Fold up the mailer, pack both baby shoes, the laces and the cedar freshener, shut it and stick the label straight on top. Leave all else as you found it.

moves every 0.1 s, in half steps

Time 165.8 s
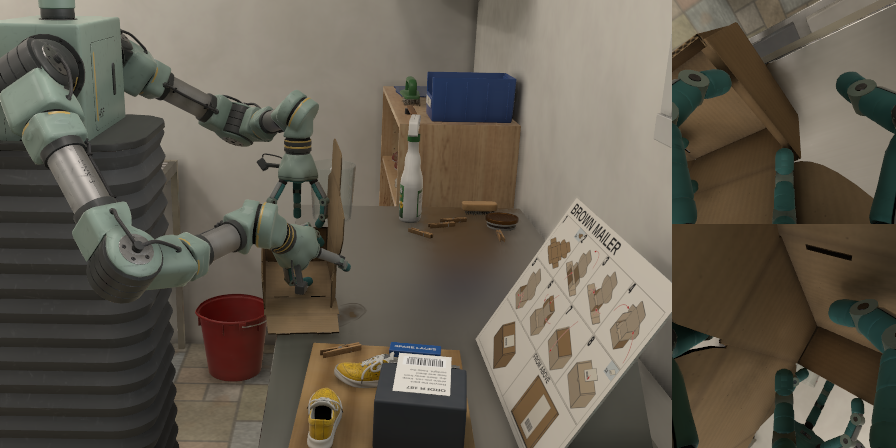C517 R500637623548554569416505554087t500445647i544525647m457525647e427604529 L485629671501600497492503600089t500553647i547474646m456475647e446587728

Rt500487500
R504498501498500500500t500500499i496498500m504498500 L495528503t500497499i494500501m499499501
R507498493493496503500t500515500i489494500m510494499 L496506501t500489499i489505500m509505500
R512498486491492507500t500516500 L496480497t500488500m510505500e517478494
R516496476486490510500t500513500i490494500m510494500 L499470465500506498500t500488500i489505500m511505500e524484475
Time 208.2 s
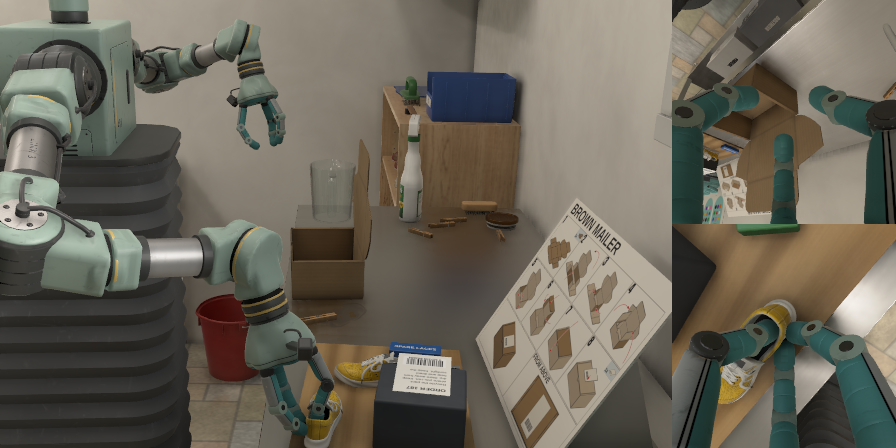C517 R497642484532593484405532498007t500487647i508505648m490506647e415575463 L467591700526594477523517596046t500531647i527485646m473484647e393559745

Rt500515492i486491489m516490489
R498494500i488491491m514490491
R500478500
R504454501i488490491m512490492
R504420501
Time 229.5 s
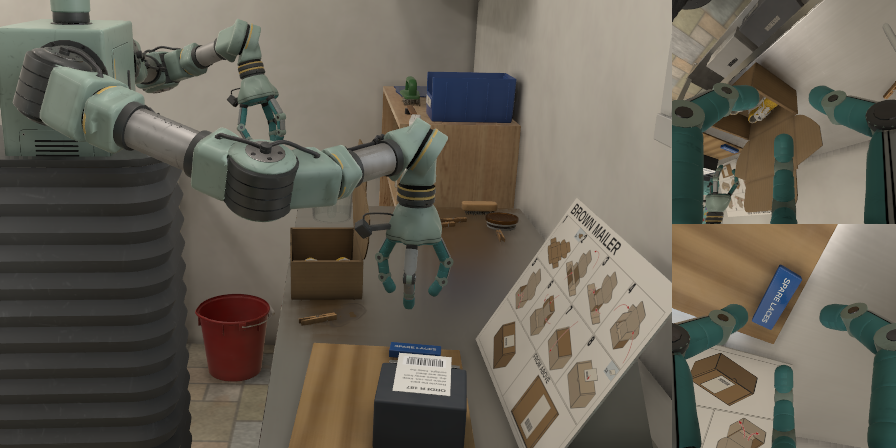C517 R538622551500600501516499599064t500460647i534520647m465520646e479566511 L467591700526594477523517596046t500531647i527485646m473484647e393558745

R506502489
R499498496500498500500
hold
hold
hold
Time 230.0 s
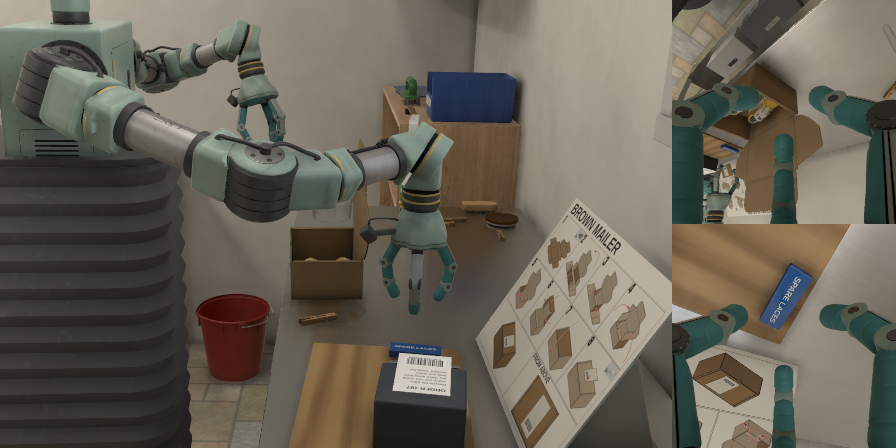C517 R539623549500600500515500599064t500460647i534520647m465520646e479567511 L467591700526594477523517596046t500531647i527485646m473484647e393558745

R501532508
R502564516
R501590518
R500592514
R499582508
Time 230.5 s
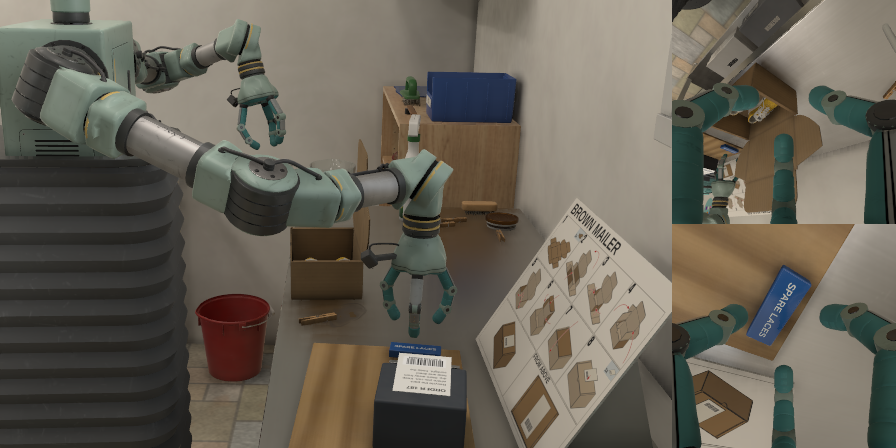C517 R540636552499600500515500599064t500460647i534520647m465520646e479573516 L467591700526594477523517596046t500531647i527485646m473484647e393558745

R497570504
R498556500
R496544497
R496528497
hold
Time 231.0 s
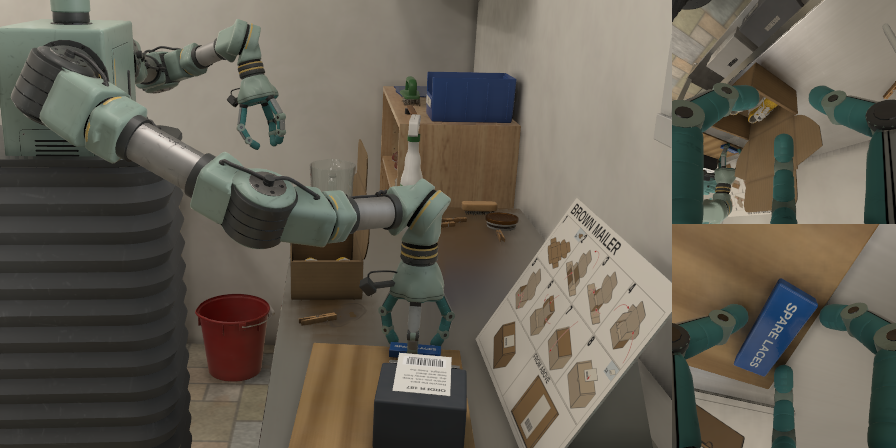C517 R540646553500600501515500599064t500460647i534520647m465520646e478579519 L467591700526594477523517596046t500531647i527485646m473484647e393558745

hold
hold
Rt500504500i496498500m503498501
Rt500512500i490494500m510495501
Rt500512500
Rt500512500i490494500m511494500
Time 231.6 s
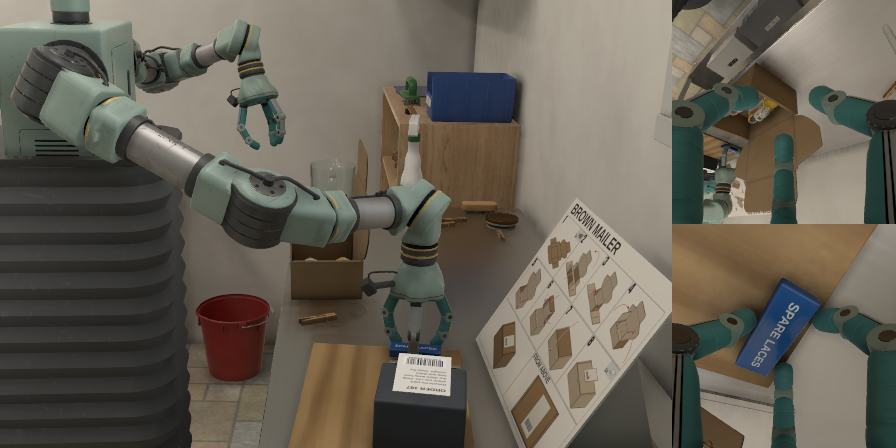C517 R540646553500600501515499599050t500469647i528516647m468518648e478579519 L467591700526594477523517596046t500531647i527485646m473484647e393558745

Rt500506500m513493499
R494502497t500503499i497498499m505497498
Rt500507497i493495497m509494496
Rt500512495i489491494m512491494
R496498497t500512495i489491494
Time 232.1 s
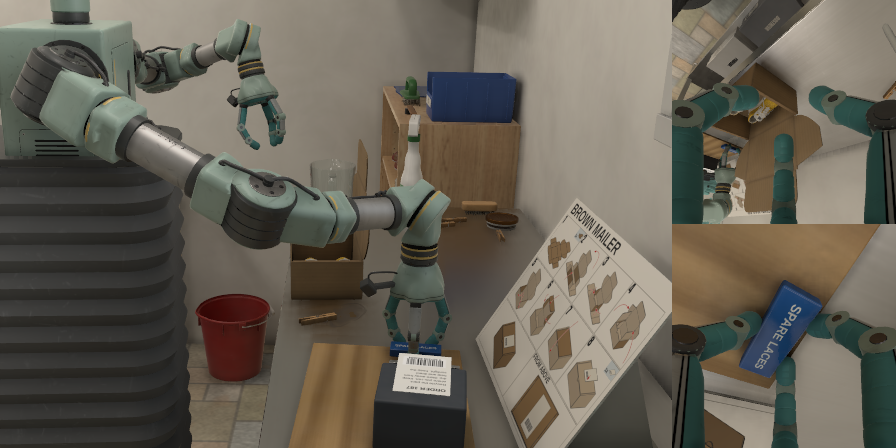C517 R540646553500600500515500599040t500472647i523515646m476516646e478579519 L467591700526594477523517596046t500531647i527485646m473484647e393558745

R496480497500500500500t500513496i491490496m507491497
R496456497i495490497m503492498
R497420495i498489498m500492499
R498390498t500514495i500489498m499491499
R496372497
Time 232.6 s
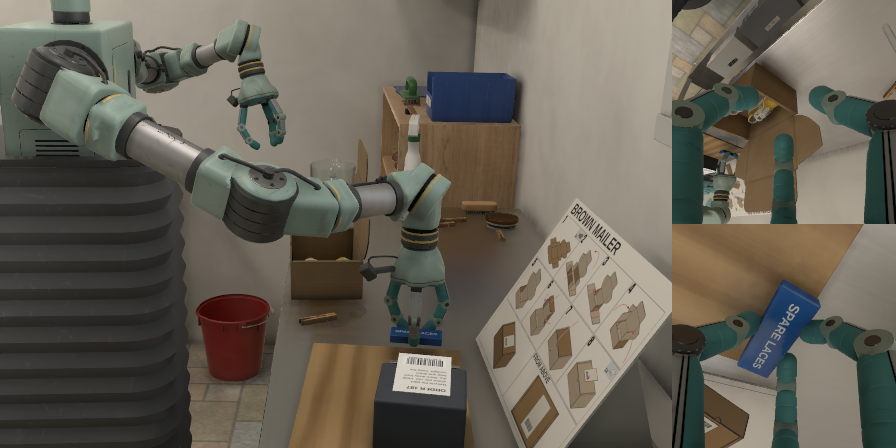C517 R540638552500600500515500599033t500471647i516513644m481514644e479575516 L467591700526594477523517596046t500531647i527485646m473484647e393558745

R498370498
R496402497i501489498m499492499
hold
Rm498491499
hold
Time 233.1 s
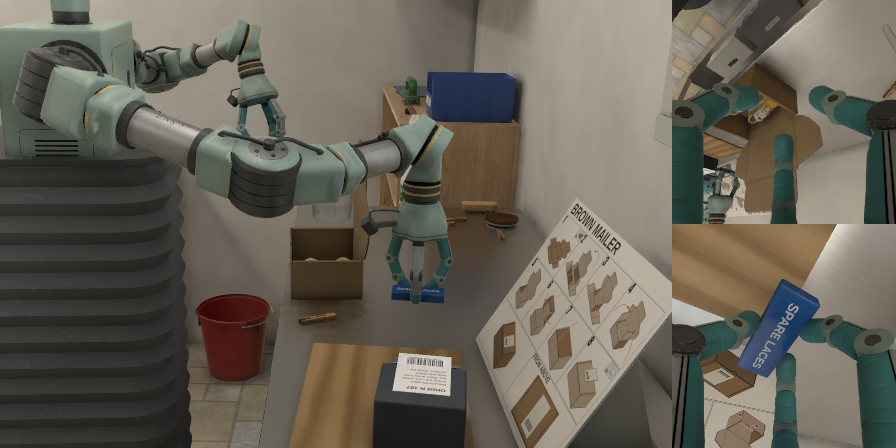C517 R540621552500600500515500599033t500471647i517512644m481513645e480565513 L467591700526594477523517596046t500531647i527485646m473484647e393558745

hold
hold
R468496511
R438496525
R404498544
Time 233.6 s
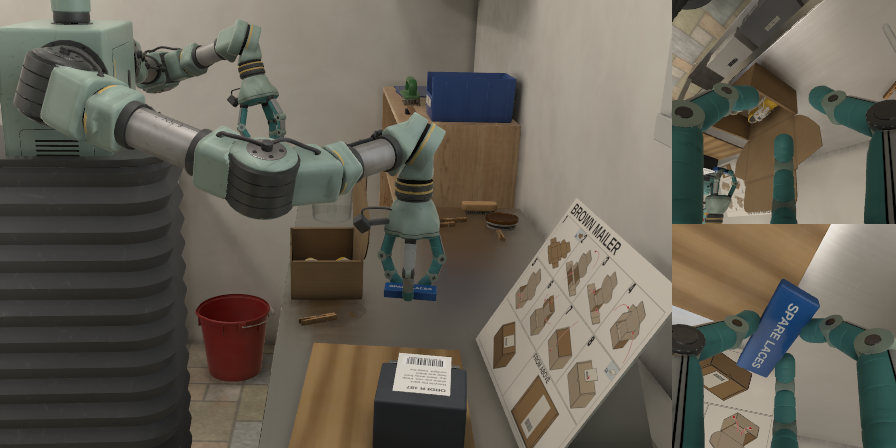C517 R535620554500600500515500599034t500471647i517512644m480513645e480565511 L467591700526594477523517596046t500531647i527485646m473484647e393558745

R388498560t500516494i501489499
R377498581500496500500
R372498598
R374498615500492502500
R380498628502492502500
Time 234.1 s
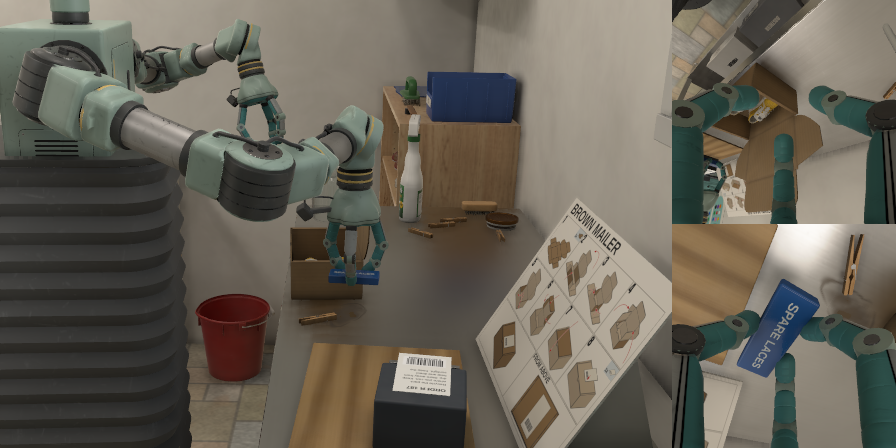C517 R514620569501600500513500599034t500471647i518512645m480513645e478566508 L467591700526594477523517596046t500531647i527485646m473484647e393558745

R395498638502490502500e534506584
R409498646502488500500e538508609
R430498655500488500500e539508631
R447498664500486500500e536504649
R467496669500486500500e528502664
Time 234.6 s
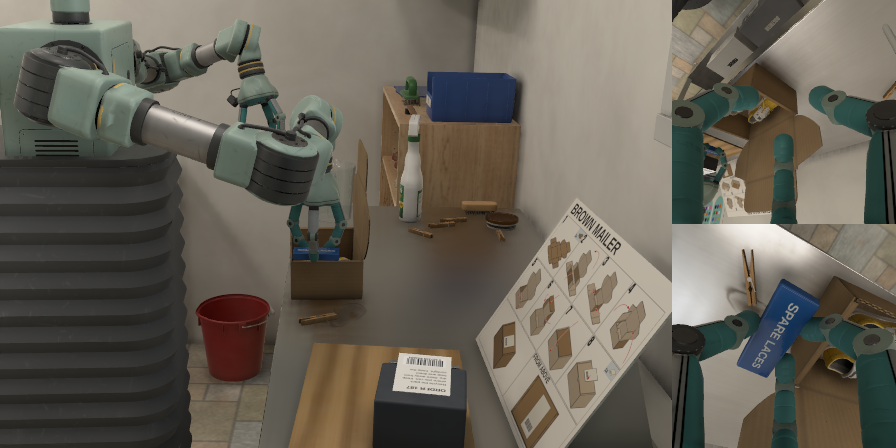C517 R496621601500600500504500600034t500471647i518512645m480513645e485566529 L467591700526594477523517596046t500531647i527485646m473484647e393558745

R483496671502486500500e515506668
R499496672502488500500
R509498669502490500500
R516502662
R520504653
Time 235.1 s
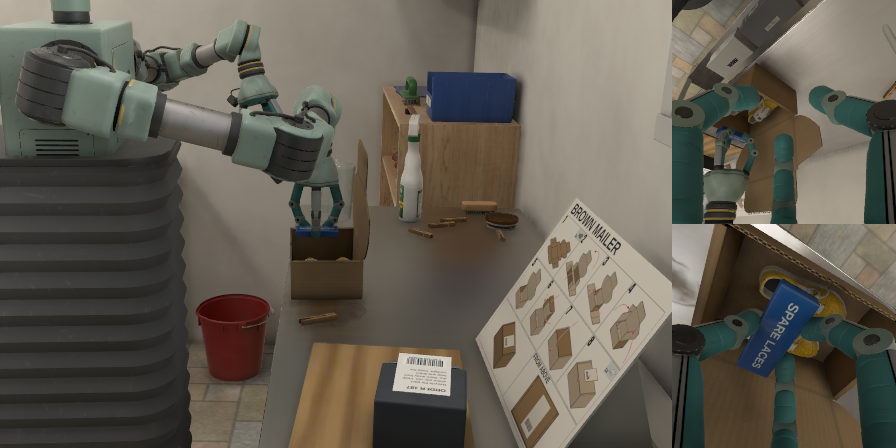C517 R496621635499600500497500600034t500471647i518512645m480513645e486566562 L467591700526594477523517596046t500531647i527485646m473484647e393558745

R519514628
R516524599
R512548558
R510566526
R507576505
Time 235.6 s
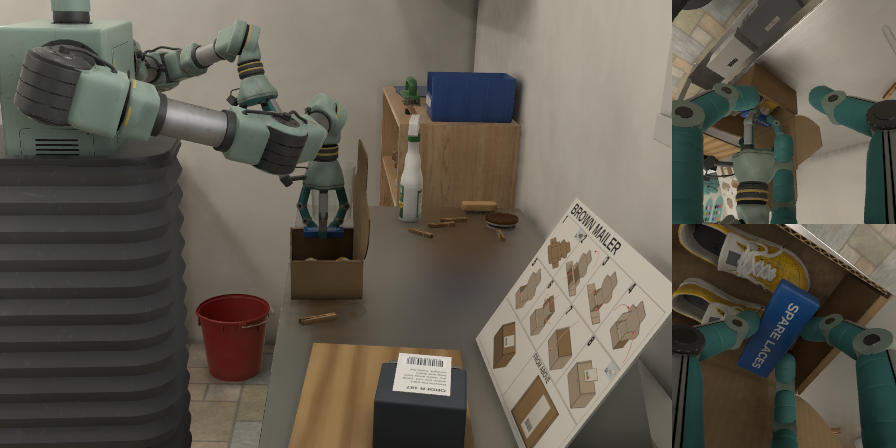C517 R499629651499600500497500600034t500471647i518512645m480513645e479568583 L467591700526594477523517596046t500531647i527485646m473484647e393558745

R506574499
R502560498
R502546498
R501526496
hold
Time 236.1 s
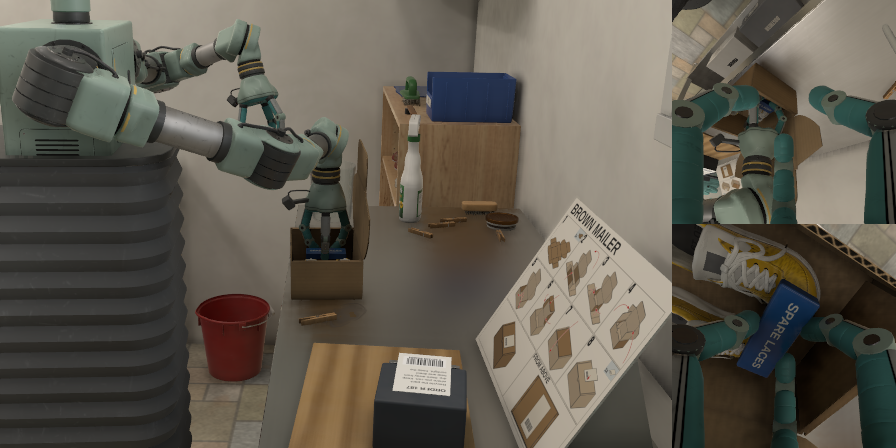C517 R501639652500600500497500600034t500471647i518512645m480513645e475575585 L467591700526594477523517596046t500531647i527485646m473484647e393558745

R499502496
hold
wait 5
R497496495
hold
hold
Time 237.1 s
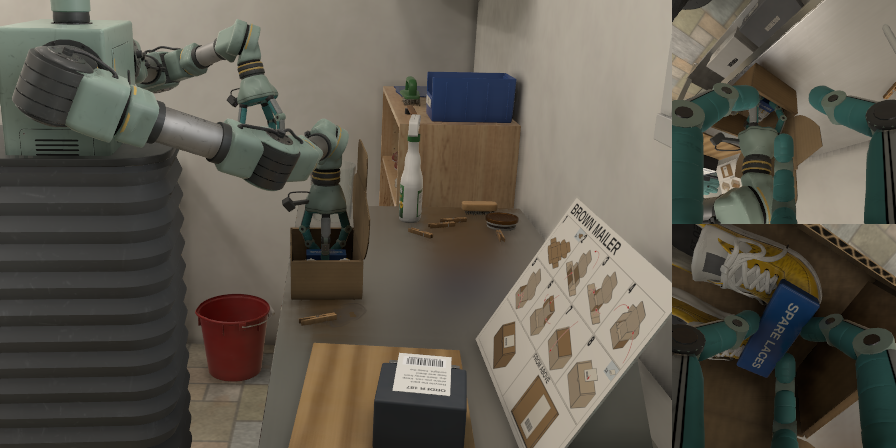C517 R501640651500600500497500600034t500471647i518512645m480513645e475576585 L467591700526594477523517596046t500531647i527485646m473484647e393558745

hold
Rt500512496i499492498m500496500
Rt500504499i500497500m500498500
Rt500499500i501500500m499500500
Rt500498500i502501500m498500500
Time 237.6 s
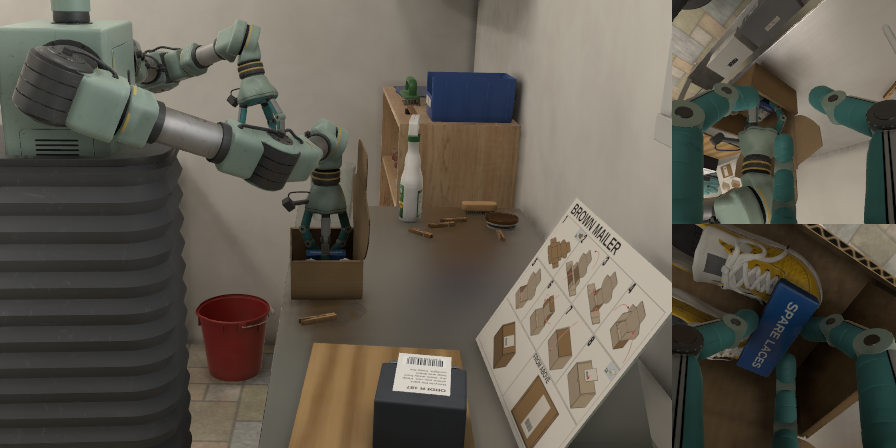C517 R501640651500600500497500600036t500469648i518513646m480514645e475576585 L467591700526594477523517596046t500531647i527485646m473484647e393558745

Rt500497500i504502500m496501500
Rt500497499i505502500m495502500
Rt500492499i512506501m490505501
Rt500495499i511504501m491504501
Rt500498500
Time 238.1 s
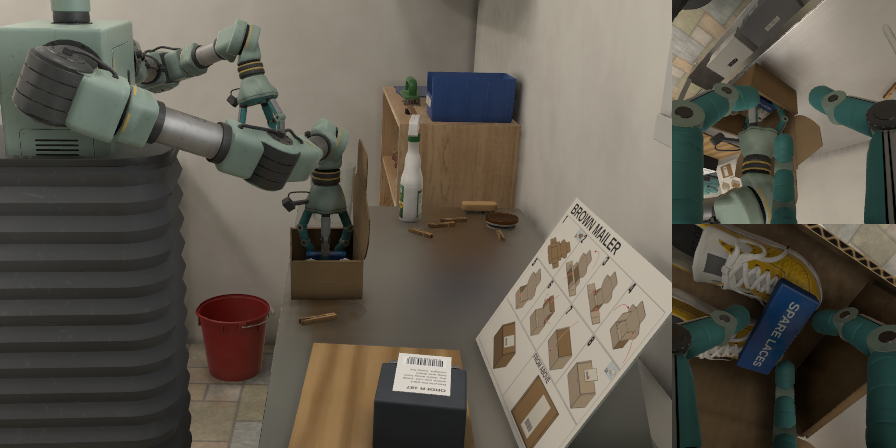C517 R501640651500600500497500600056t500461647i529518646m470518646e475576585 L467591700526594477523517596046t500531647i527485646m473484647e393558745

Rt500501500
hold
R496486497
R496470497
R498438498
R497410491
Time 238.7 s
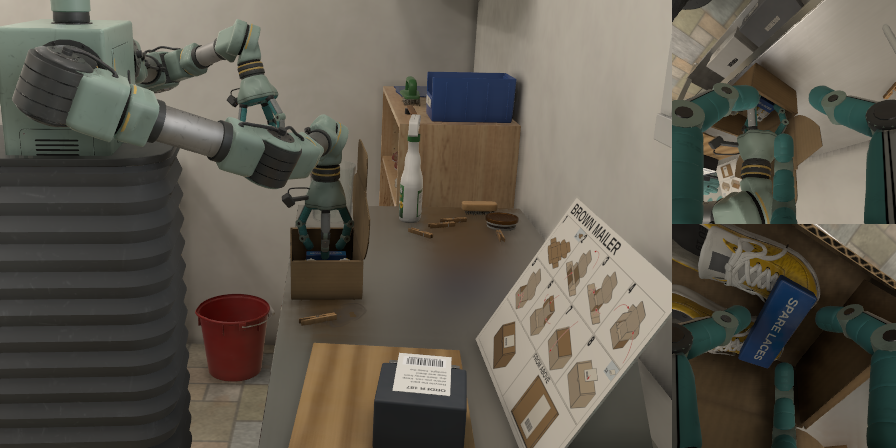C517 R500638651500600500497500600058t500462647i532518646m468519646e476574584 L467591700526594477523517596046t500531647i527485646m473484647e393558745

R491396468
R481398435
R477426385500506500500
R475454345500512500500e543488345
R477480317500520502500
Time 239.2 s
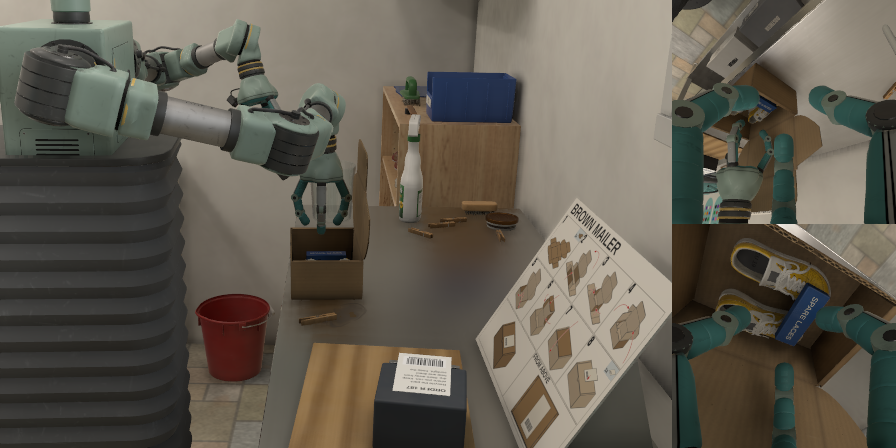C517 R498620638501600501499499600058t500462647i532518646m468519646e485566568 L467591700526594477523517596046t500531647i527485646m473484647e393558745

R479492305500524502500
R483498303498530502500
R487498302498534502500e486494312
R493500305498538502500e471496318
R497500303500540502500e454496317
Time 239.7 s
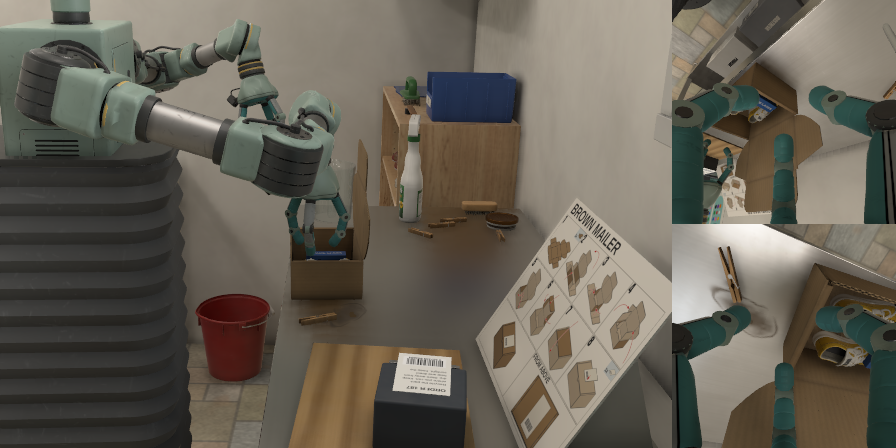C517 R496619600501600501519499598058t500462647i532518646m468519646e486565530 L467591700526594477523517596046t500531647i527485646m473484647e393558745

R501500304500540502500e441490323
R505498303500542502500e428490332
R509498303500544500500e416488342
R513498304498544500500e409484353
R515498304498544500500e401482364
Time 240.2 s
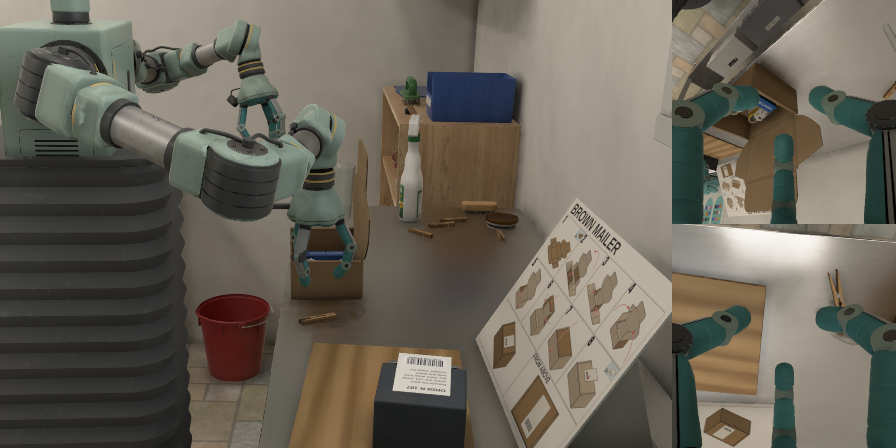C517 R498620563500600501546499589058t500462647i532518646m468519646e472563496 L467591700526594477523517596046t500531647i527485646m473484647e393558745

R517498304498544500500e399482380
R519496305500542500500
R521498307500542500500
R523496307500540500500
R525498308498538500500
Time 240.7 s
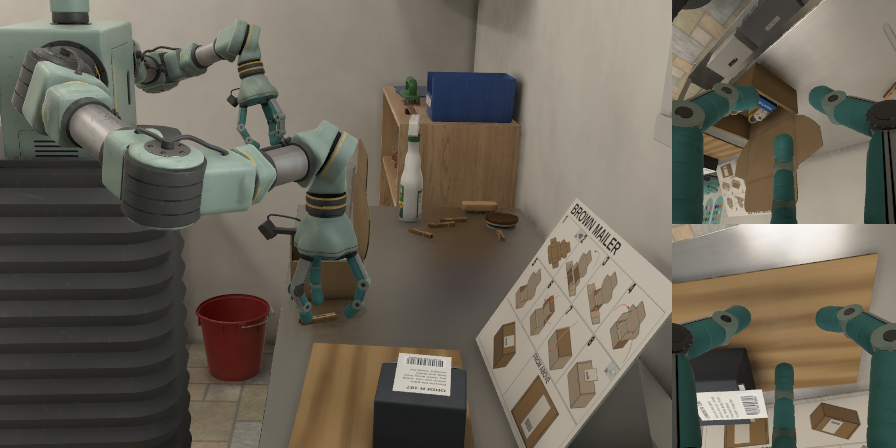C517 R503620525500600501569499572058t500462647i532518646m468519646e453559475 L467591700526594477523517596046t500531647i527485646m473484647e393558745

R527498306498534500500
R529498308498532500500
R526498314500526500500
R524498326500522500500
R521500345
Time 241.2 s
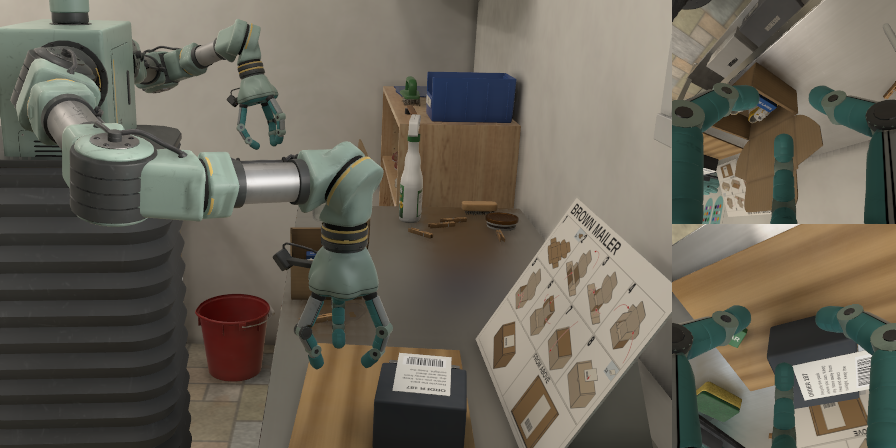C517 R509620491500600501582500557058t500462647i532518646m468519646e442555467 L467591699526594477523517596046t500531647i527485646m473484647e393558745

R518504367498508498500
R516512391
R511518413
R507516442498500500500
hold
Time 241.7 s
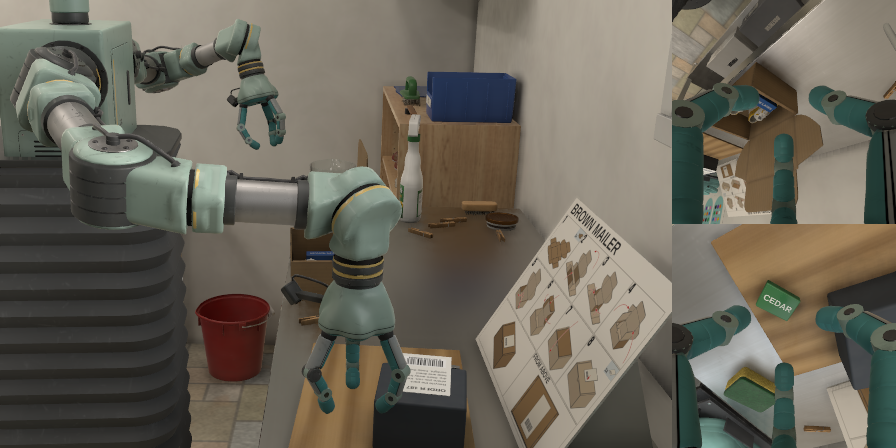C517 R513622466500600501585499553058t500462647i532518646m468519646e442557468 L467591699526594477523517596046t500531647i527485646m473484647e393558745

hold
hold
hold
hold
hold
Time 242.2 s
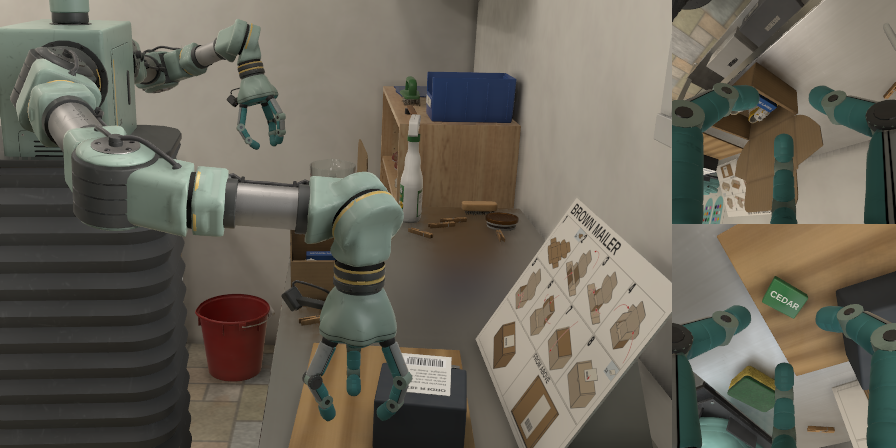C517 R513623465500600500585500553058t500462647i532518646m468519646e443557468 L467591699526594477523517596046t500531647i527485646m473484647e393558745

R499498504
hold
hold
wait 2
R498532500
R498566498
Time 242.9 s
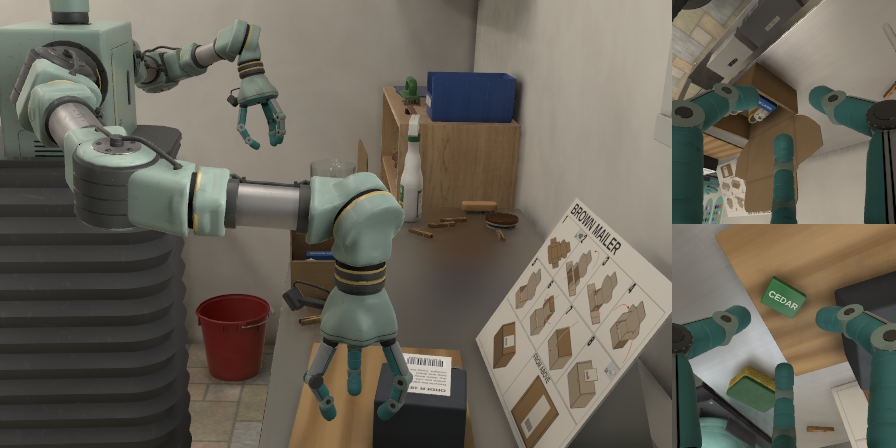C517 R513624465500600500585500553058t500462647i532518646m468519646e443557468 L467591699526594477523517596046t500531647i527485646m473484647e393558745

R499592496
R499592494
R498580498
R496566499
R496554501
